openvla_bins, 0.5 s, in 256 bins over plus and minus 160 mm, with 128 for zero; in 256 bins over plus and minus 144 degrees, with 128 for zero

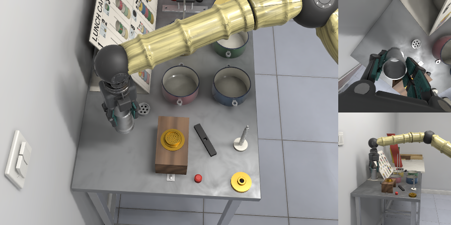R -128 0 1138, -2 47 88, 91 -36 21, 49. Base. Camera 1157, 1 -47 -88

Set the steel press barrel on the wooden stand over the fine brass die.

210 140 91 128 114 102 90 128 128 128
